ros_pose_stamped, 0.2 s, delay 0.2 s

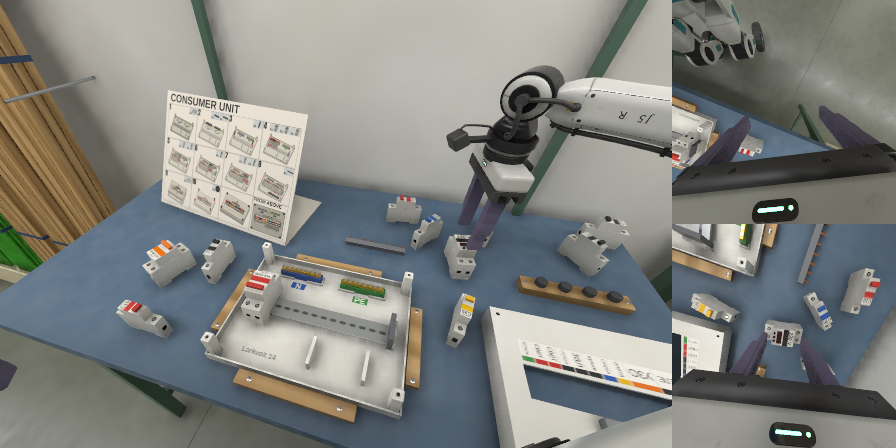R 444 -401 102, 0 0 -100, 92 -40 0, 61. L 360 353 163, 0 0 -100, 0 100 0, 128. Base. Camera 150 -25 472, 71 -23 -67, -30 -95 0
right_pose: {position: {x: 0.4443, y: -0.4006, z: 0.1018}, orientation: {x: 0.836, y: 0.549, z: -0.001, w: 0.000}}
right_gripper: {position: 0.0614}
left_pose: {position: {x: 0.3597, y: 0.3535, z: 0.1629}, orientation: {x: 0.000, y: 1.000, z: 0.000, w: 0.000}}
left_gripper: {position: 0.1280}
base: {forward: 0.0000, left: 0.0000, turn_left: 0.000}

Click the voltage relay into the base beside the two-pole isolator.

right_pose: {position: {x: 0.4424, y: -0.4000, z: 0.0895}, orientation: {x: 0.836, y: 0.549, z: -0.001, w: 0.001}}
left_pose: {position: {x: 0.3597, y: 0.3537, z: 0.1631}, orientation: {x: 0.000, y: 1.000, z: 0.000, w: 0.000}}
